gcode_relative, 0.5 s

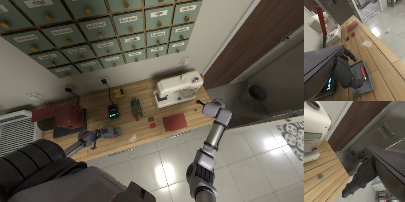R 625 -218 244, 7 -18 -98, 93 -35 13, 96, tips 15 -12 123, 26 105 124, 5 106 125, -16 106 122, -40 102 103. L 120 336 60, 1 -1 -100, -80 61 -1, 39, tips 15 -9 124, 24 -83 126, 5 -44 74, -11 -40 66, -27 -38 60. Base. Camera 209 27 988, 32 18 -93, 49 -87 0

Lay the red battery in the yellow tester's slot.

T2 G91 G1 X-0.8 Y-2.2 Z-9.4 A0.0 B0.0 C-0.5 S39.0
